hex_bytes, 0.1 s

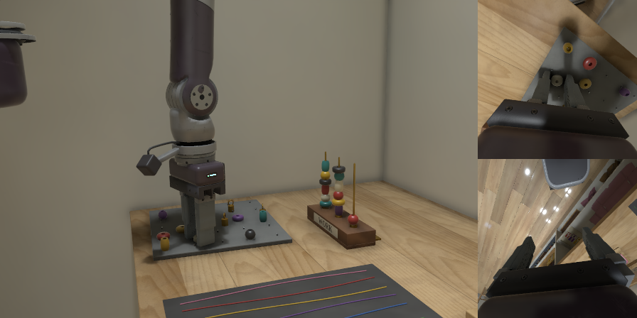R -231 70 128, 0 100 0, 49 0 87, 94. L -76 270 675, -1 100 0, -58 0 81, 30. Base. Camera 291, -1 21 98, 100 4 0

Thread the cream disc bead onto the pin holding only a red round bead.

800800800800800800000800800800800800800AE8800800800
